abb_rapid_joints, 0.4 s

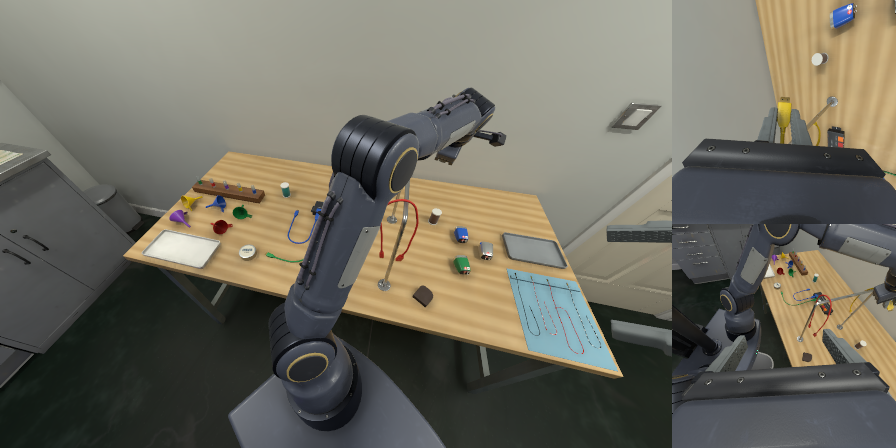R joints -24 3 -4 84 35 93 91, 329 -45 522, -18 79 -59, 94 32 14, 110. L joints -21 35 -29 63 -22 51 113, 673 315 356, 54 28 -79, -76 -23 -60, 19. Torso joints 549. Camera 24 59 741, 43 50 -75, 76 -65 0
T_ROB_R: MoveAbsJ [-23.6,2.6,-4.1,83.6,34.8,92.7,90.8], vmax, fine, tool0;
T_ROB_R: g_MoveTo 110.0;
T_ROB_L: MoveAbsJ [-20.6,34.6,-29.3,63.1,-21.9,50.7,112.6], vmax, fine, tool0;
T_ROB_L: g_MoveTo 18.8;
Set_torso [548.7];

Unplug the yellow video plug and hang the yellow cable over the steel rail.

T_ROB_L: MoveAbsJ [-21.4,41.1,-31.6,69.7,-26.0,43.8,113.2], vmax, fine, tool0;
T_ROB_L: g_MoveTo 0.0;
